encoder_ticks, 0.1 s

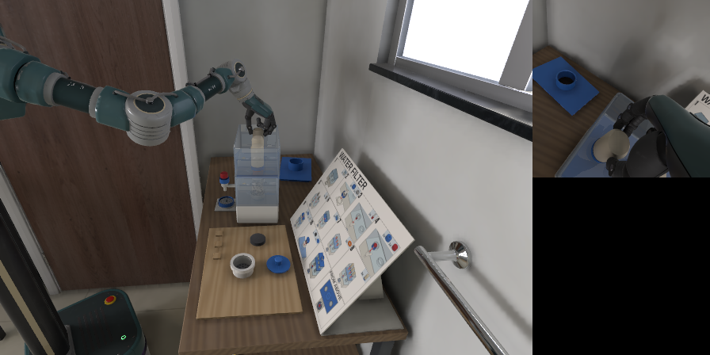R joints 63 36 -53 71 41 -78 59, 709 -243 265, -2 18 -98, 86 -50 -11, 34, tips 14 23 124, 24 72 125, 6 71 124, -10 40 63, -21 39 57. Torso joints 794. Base. Camera 138 -1043 628, 53 70 -49, 80 -60 0
2766,2457,1449,2856,2513,1164,2715,34,14,23,124,24,72,125,6,71,124,-10,40,63,-21,39,57,794,0,0,2048

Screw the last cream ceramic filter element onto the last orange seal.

2788,2387,1432,2810,2394,1010,3032,19,16,34,122,23,64,124,6,66,124,-10,40,61,-20,39,55,795,0,0,2048
